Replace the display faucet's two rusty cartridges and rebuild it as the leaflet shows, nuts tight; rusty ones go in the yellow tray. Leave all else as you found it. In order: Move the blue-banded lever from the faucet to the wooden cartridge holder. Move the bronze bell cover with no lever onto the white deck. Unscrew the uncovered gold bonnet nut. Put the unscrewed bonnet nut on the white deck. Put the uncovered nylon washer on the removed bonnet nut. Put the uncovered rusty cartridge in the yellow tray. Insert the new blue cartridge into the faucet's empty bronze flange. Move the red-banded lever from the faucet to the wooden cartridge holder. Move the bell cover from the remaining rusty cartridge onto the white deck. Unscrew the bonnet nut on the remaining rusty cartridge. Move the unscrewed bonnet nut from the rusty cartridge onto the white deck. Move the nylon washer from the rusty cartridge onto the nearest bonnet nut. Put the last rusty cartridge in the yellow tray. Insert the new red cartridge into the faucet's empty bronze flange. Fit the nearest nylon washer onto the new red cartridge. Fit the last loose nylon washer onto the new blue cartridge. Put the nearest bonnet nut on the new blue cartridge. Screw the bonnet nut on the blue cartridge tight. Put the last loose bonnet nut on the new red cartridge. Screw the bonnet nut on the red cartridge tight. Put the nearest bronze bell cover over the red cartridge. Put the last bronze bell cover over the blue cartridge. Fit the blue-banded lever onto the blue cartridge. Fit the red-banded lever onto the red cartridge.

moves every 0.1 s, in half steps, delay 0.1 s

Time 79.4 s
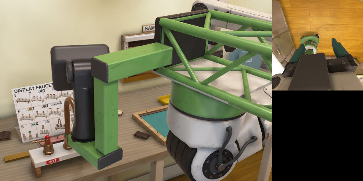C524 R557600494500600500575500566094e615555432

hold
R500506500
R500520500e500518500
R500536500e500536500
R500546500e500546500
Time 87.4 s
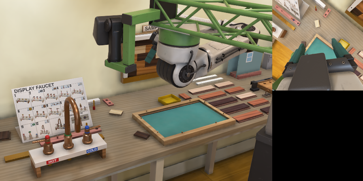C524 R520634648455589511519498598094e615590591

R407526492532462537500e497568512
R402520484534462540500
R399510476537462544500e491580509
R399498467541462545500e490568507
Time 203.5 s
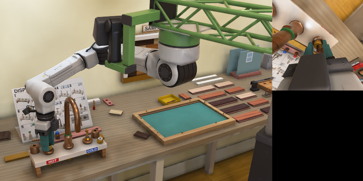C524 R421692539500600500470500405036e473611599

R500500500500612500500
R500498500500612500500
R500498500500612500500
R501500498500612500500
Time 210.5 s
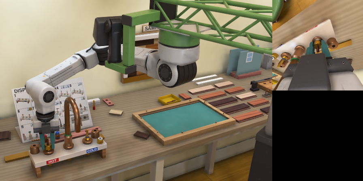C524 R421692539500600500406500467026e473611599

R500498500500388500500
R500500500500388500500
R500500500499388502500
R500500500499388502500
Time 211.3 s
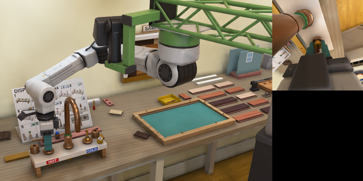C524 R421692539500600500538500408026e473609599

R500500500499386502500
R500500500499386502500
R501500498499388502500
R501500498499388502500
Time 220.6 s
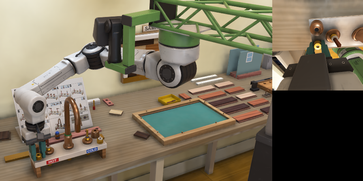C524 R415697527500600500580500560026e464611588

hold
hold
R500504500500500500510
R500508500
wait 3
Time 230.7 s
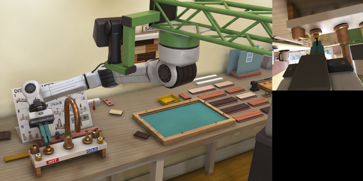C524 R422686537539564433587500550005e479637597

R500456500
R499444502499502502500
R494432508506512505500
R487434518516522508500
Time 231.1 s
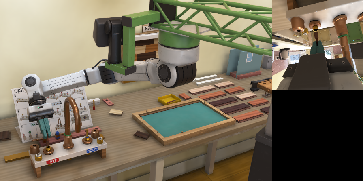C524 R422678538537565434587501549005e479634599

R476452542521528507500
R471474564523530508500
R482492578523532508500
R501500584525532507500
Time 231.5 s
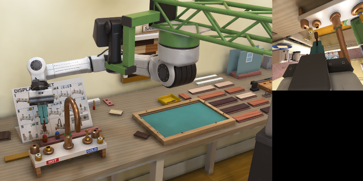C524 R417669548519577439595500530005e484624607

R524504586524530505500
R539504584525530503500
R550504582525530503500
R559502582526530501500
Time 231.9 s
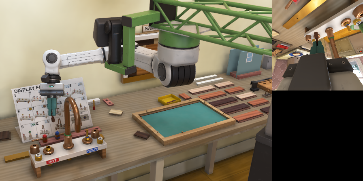C524 R423670565504587451600500508005e497618617

R568502582525530498500e588454538
R571502581525530498500
R573500582526530496500
R575502581525530494500
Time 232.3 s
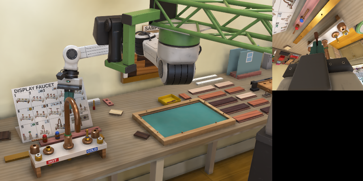C524 R437671583495595469599500485005e516609625

R575500581526530492500
R577500582524530491500
R575500581524530491500
R577500582523530488500
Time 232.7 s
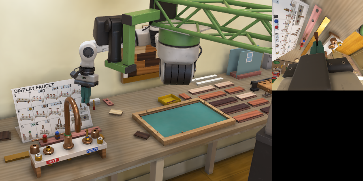C524 R453671600495599487593500464005e532599629

R578500580524530487500
R580498581522530486500
R580498581522530486500
R580498581520530485500
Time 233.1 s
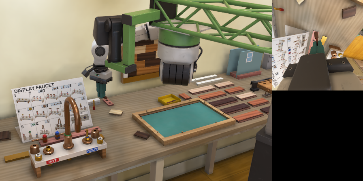C524 R469671617503600504583500444005e544591628

R580498579521530483500
R580498579519530482500
R581498577517530482500
R582498580516530479500
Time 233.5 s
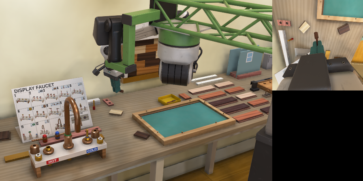C524 R486671634517597516568500427005e552584626

R584500580515528481500
R586502581513526482500
R587506579512524483500
R584508580509520484500
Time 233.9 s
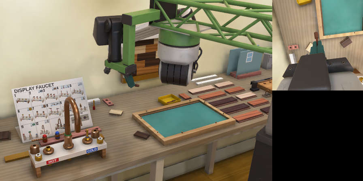C524 R502671649532593520554499416005e557581625

R584512580506514487500
R584516580504510491500
R582518580504506495500
R582520580
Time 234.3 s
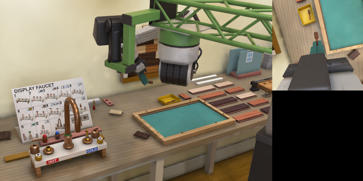C524 R522674668543588520543499410005e561583625

R580522579
R579526578500500500500
R577528577
R575536576
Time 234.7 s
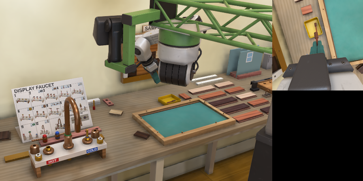C524 R539680685544588519542499409005e567589624

R569552569
R557568557
R536570536
R516560518
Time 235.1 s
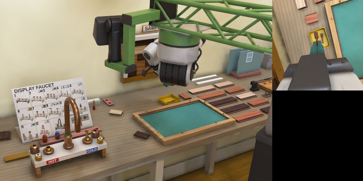C524 R552689697544588519542499409005e568601625

R502534505
R500512500
hold
hold
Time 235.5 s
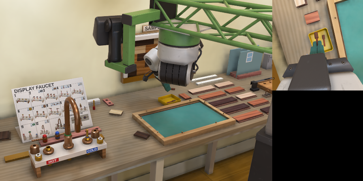C524 R554698700544588520542500409005e566607626

hold
R498498499
hold
R498498499
R497498501
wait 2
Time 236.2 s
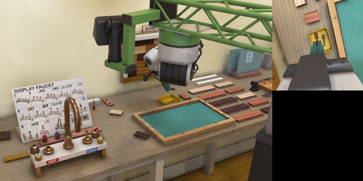C524 R554697700544588520542500409005e566607626

R501498498
hold
R500504500
R500526500
R497550501
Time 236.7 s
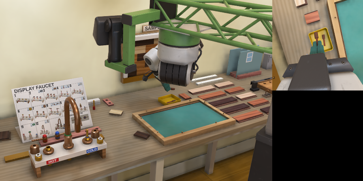C524 R554697700544588520542500409005e566607626

R497562501
R498560499
R500546500
R500530500
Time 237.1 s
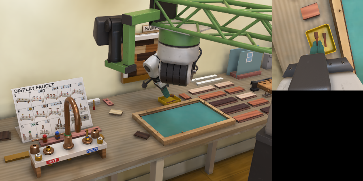C524 R553709700544588520542499409005e562616626

R500514500
hold
hold
hold
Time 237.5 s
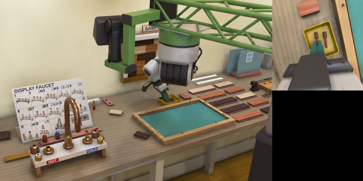C524 R553713700544588520542500409005e561619626

hold
R502500501
hold
hold
hold
R500500500500500500511
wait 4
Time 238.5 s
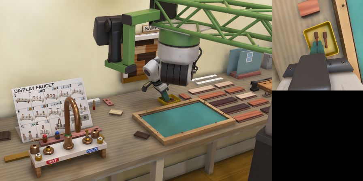C524 R553713700544588520542500409005e560619626

hold
hold
hold
hold
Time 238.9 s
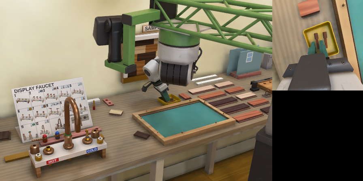C524 R553714700544588520542500409016e561619626

hold
hold
hold
hold
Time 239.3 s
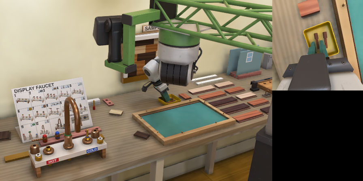C524 R553714700544588520542500409016e561619626

hold
hold
hold
R501492498
R501482498
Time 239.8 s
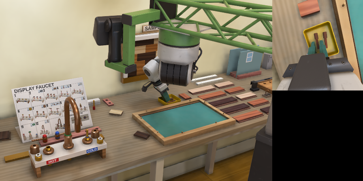C524 R553714700544588520542500409016e561619626

R500470500
R498460499500498500510
R494444499498488504500
R488432497497476507500
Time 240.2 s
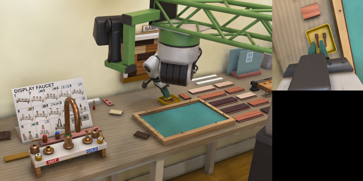C524 R553706700543588521544500410016e563614626

R475430493494468508500
R462438487494464508500
R447452482491464509500
R439462479491464509500
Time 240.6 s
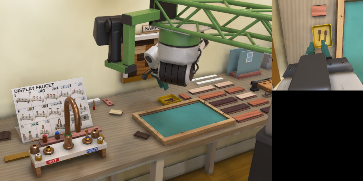C524 R547693698532591527564500423026e571602624

R428474474492464507500
R422484469492466507500
R413492464490466507500
R407498464490464507500
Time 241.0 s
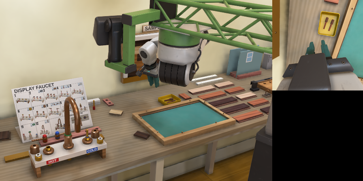C524 R531688692520594528581500442026e573597623

R403500462490464507500e480508506
R404500460489464504500e472512509
R404500460489464504500
R402500464489464504500
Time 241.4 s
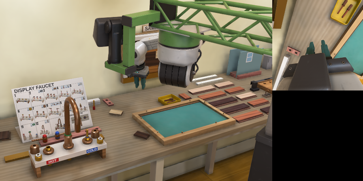C524 R511688684510596524594499465026e568598625

R403500467489464504500
R402500468488464501500
R402500468488464501500
R401500472488464501500
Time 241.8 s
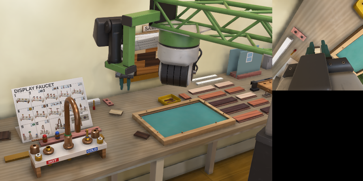C524 R490688677502598518600499491026e558601628

R403500475488464501500
R403502477489464499500
R402500479490464498500
R405504483490464498500
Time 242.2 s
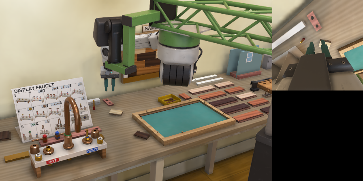C524 R472688672499599511599500515026e543605629

R416514486490466498500
R433528487490466498500
R458540492493470497500
R478544496495476497500
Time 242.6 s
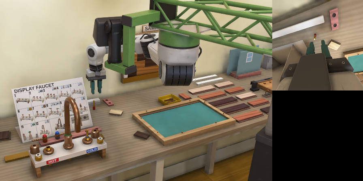C524 R453693669499600502591500542026e524612627

R492528498496486498500
hold
hold
hold
R500500500
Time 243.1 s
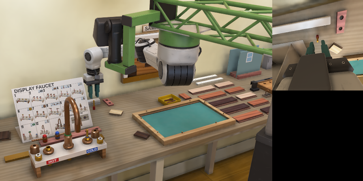C524 R451697668500600499587500550026e518617625

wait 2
R501506498500510500500
R501512498502522501493
R501520498502528501500
R500526500500526500500
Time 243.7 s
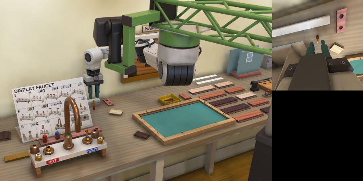C524 R451699668500600500590500543026e518617625

R500532500500516500500
R500532500
R500522500500502500500
hold
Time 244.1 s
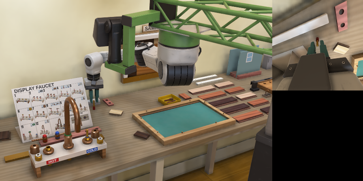C524 R452705668500600500595500532019e517621624

hold
R501498498500500500481
hold
hold
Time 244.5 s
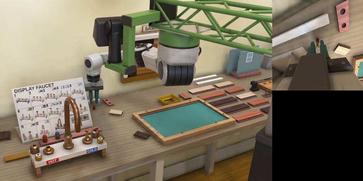C524 R451706668500600500595500531019e516622624

hold
R500500500
hold
R500500500
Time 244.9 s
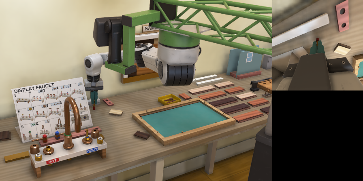C524 R451706668500600500595500531006e516622624

hold
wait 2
R500486500
R500470500
R501440498500498500500
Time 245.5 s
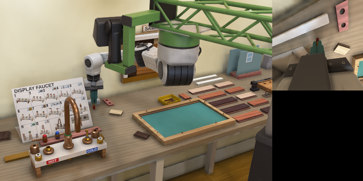C524 R451705668500600500595500531005e516621624

R506416492
R514400478500496500500
R524402463
R537420442500496500500
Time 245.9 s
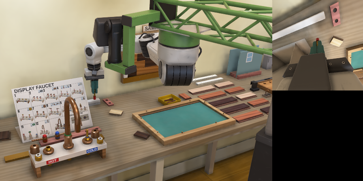C524 R453687665500600501594500533005e523611627

R549440426498496499500
R555464413497496501500
R559482406497496501500
R558494401498496499500
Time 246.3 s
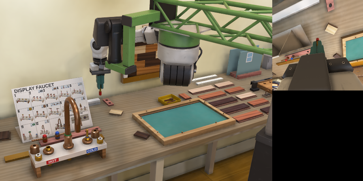C524 R463676649500600501593500536005e539599629

R552498401
R538500394498496499500
R522500389
R498500389498496499500
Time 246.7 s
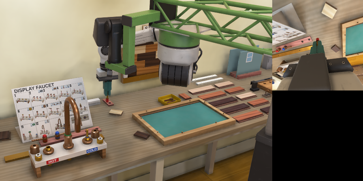C524 R473676628500600500592500538005e552594628

R477500392498496499500
R454500400500496500500
R436500409500496500500
R423500418
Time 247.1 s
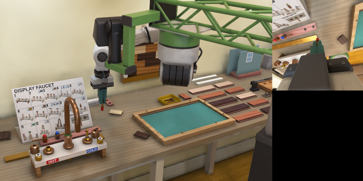C524 R467676606500600501591500541005e545592628

R415500426499498502500
R412500429499496502500
R412500429
R414498430500496500500
